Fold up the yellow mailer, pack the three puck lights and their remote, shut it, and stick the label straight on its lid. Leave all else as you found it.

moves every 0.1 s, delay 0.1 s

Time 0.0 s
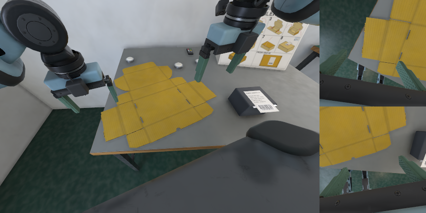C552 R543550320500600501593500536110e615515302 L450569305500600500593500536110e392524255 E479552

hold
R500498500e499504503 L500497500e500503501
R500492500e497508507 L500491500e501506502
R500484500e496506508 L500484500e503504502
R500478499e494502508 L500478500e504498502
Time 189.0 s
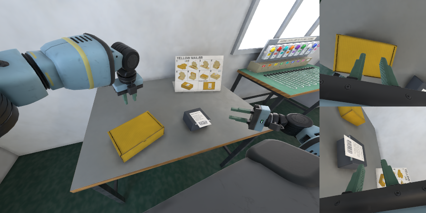C542 R590596344416521550491404525036e639578240 L466580349487598517580500560032e432521275 E478542

R503506502497502494500
R504508503496503492500e507483502
R504509504497503491500e507481503
R505509504497504490500
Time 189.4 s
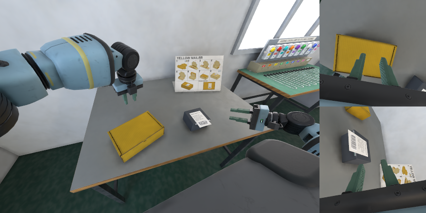C542 R591598345421531552483406530036e641573240 L466580349487598517580500560032e432521275 E478542

R506510505496505489500
R508511506496506489500
R510510507498507489500
R513510509499508488500
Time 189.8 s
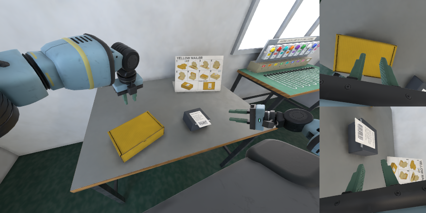C542 R595603348432547556470412537036e644564242 L466581349487598517580500560032e432521275 E478542

R516508510501509488500e505476504
R519505512503511488500e504476505
R522500513505512489500e503478503
R523494515508511490500e502478502
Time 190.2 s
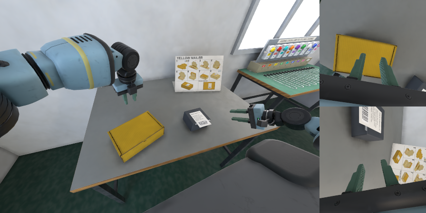C542 R601606352448556564461417540036e646556244 L466580349487598517580500560032e432521275 E478542

R523489515511510491500
R520483514513509493500
R514474512515506495500e501477500
R506474509515502497500e500475503
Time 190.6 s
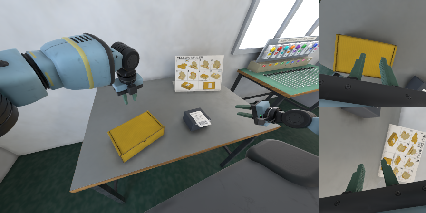C542 R611600358466551579456417534036e646547244 L466580349487598517580500560032e432521274 E478542

R498474507515498499500e499477505
R491476504513494501500e499480505
R484479500511491504500e498481508
R481485496508489506500e498482509
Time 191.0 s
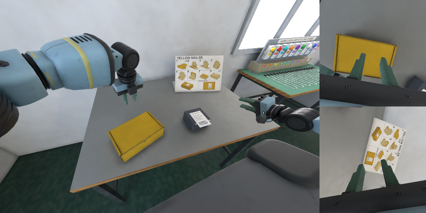C542 R610590361465533588453413515036e646538246 L466580349487598516580500560032e432521275 E478542

R480491494505488507500e497485512
R481495493501488508500e497487513
R483502492498489509500e497490514
R485504491496489510500e496489517
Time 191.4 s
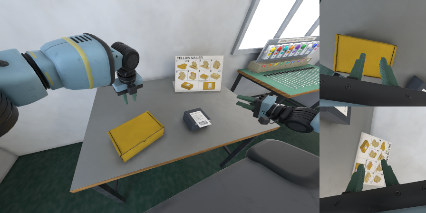C542 R602585358448523582461408501036e645531251 L466580349487598516580500560032e432521275 E478542

R487508490494489510500e496492517
R489510490493490509500e496494516
R490510489492491509500
R491510488492491508500
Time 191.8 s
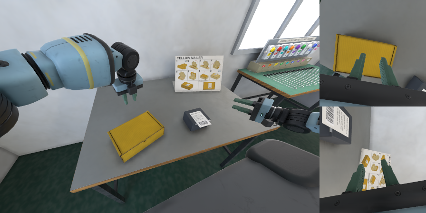C542 R596588354433520571475403503036e643527258 L466580349487598517580500560032e432521275 E478542

R493510488492492507500e497499512
R494510489492493507500e497499512
R495509489492493506500e498500509
R495508489493494505500e498501508
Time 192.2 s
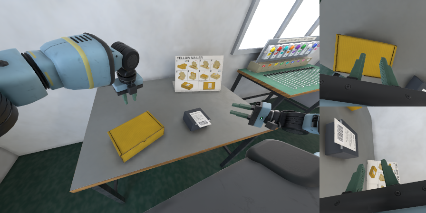C542 R593592349422520560485402513036e642527263 L466580349487598517580500560032e432521275 E478542

R496507491493495504500e498500507
R497505492494496504500e498500507
R498504494496497503500
R499504496497498502500
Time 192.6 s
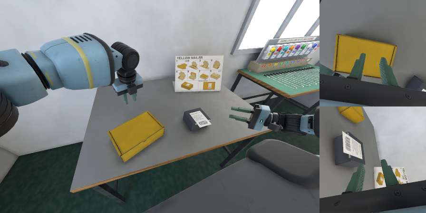C542 R591595345417520551490403522036e641527266 L466580349487598517580500560032e432521275 E478542

hold
R500500499
hold
hold
hold
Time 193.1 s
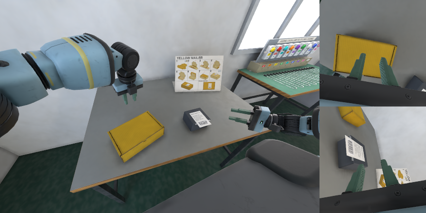C542 R590596344415520549492403524036e641527267 L466580349487598517580500560032e432521275 E478542

hold
hold
R501500500
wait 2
R499502499
R494512495
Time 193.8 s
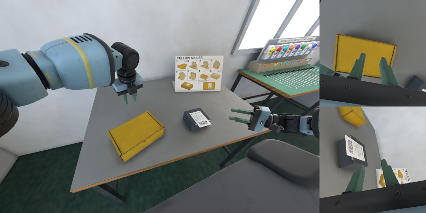C542 R591596344415520549491403524036e641527267 L466580349487598517580500560032e432521275 E478542

R488523490
R480534487
R473539487
R469536493
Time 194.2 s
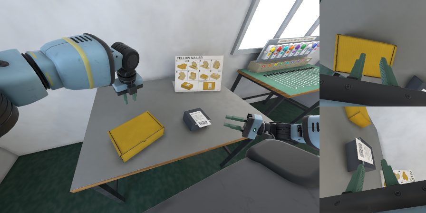C542 R583609339415520549492403524036e641535271 L466580349487598517580500560032e432521275 E478542

R468528501
R472517509
R478508514500500500488
R486503513
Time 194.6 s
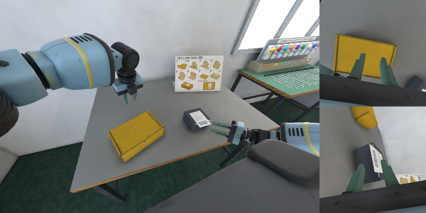C542 R572617341415520549492403524036e640544275 L466580349487598517580500560032e432521275 E478542

R493501509
R498500505
hold
R500500500
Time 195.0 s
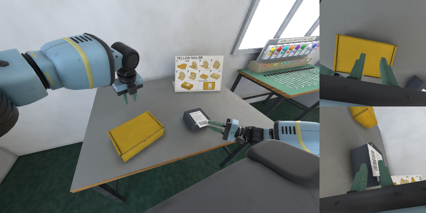C542 R569618345415520549492403524024e639547277 L466580349487598517580500560032e432521275 E478542

R500500499500500500476
hold
R500500500
hold
hold
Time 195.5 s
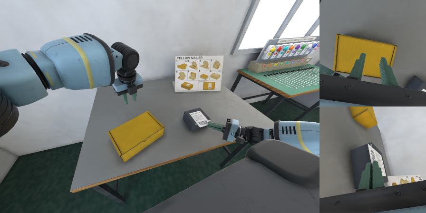C542 R569617345415519549492403524002e639547277 L466580349487598517580500560032e432521275 E478542

hold
hold
hold
R500499500
R500492500
